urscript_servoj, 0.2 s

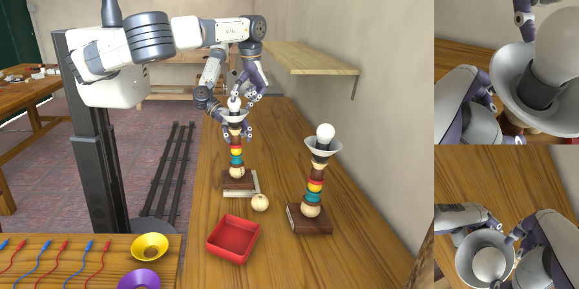R joints 111 35 -102 92 105 -84 18, 526 -149 309, -41 -30 -86, 69 52 -50, 33, tips 11 13 124, 15 79 125, 6 43 74, -10 40 66, -21 39 60. L joints 101 3 -127 109 12 -61 -172, 525 -150 179, 25 -78 -57, -95 -31 0, 35, tips 15 -12 124, 15 -79 126, 6 -44 74, -10 -41 66, -21 -39 59. Torso joints 744. Base. Camera 577 -1014 588, -13 89 -45, 99 15 1
servoj([1.9326, 0.6188, -1.7718, 1.5990, 1.8338, -1.4629, 0.3079]) # right
rq_move(167) # right
set_thumb([0.011, 0.013, 0.124]) # right
set_index([0.015, 0.079, 0.125]) # right
set_middle([0.006, 0.043, 0.074]) # right
set_ring([-0.010, 0.040, 0.066]) # right
set_little([-0.021, 0.039, 0.060]) # right
servoj([1.7551, 0.0579, -2.2200, 1.8938, 0.2129, -1.0578, -3.0096]) # left
rq_move(163) # left
set_thumb([0.015, -0.012, 0.124]) # left
set_index([0.015, -0.079, 0.126]) # left
set_middle([0.006, -0.044, 0.074]) # left
set_ring([-0.010, -0.041, 0.066]) # left
set_little([-0.021, -0.039, 0.059]) # left
set_torso([0.744])
set_base([0.000, 0.000, 0.0000])

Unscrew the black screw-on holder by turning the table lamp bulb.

servoj([1.9748, 0.6455, -1.8287, 1.6425, 1.8045, -1.4582, 0.8439]) # right
rq_move(184) # right
set_thumb([0.021, 0.020, 0.125]) # right
set_little([-0.021, 0.039, 0.059]) # right
servoj([1.7563, 0.0565, -2.2191, 1.8925, 0.2159, -1.0599, -3.0105]) # left
rq_move(175) # left
set_thumb([0.015, -0.017, 0.124]) # left
set_ring([-0.010, -0.040, 0.065]) # left
set_little([-0.021, -0.039, 0.060]) # left
set_base([0.000, 0.000, 0.0001])
